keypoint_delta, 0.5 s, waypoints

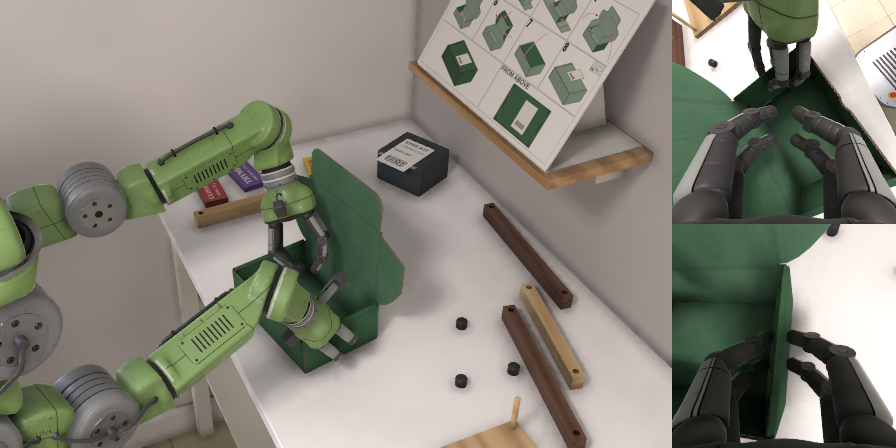R 0 1078 1133, 38 81 45, 65 11 -75, 11, tips 18 -17 146, 18 10 145, -18 9 146, -18 -25 146. L -51 992 1226, 29 87 -40, -95 30 -2, 16, tips 19 16 147, 18 -16 147, -18 -15 147, -18 16 147. Base. Camera 1125, 0 59 81, 100 0 0

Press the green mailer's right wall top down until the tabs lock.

R500502500507502491492500508t500505499i500498499m500497499r500501500 L557520463556482502508479476t500483494i500523491m500524491r500477491
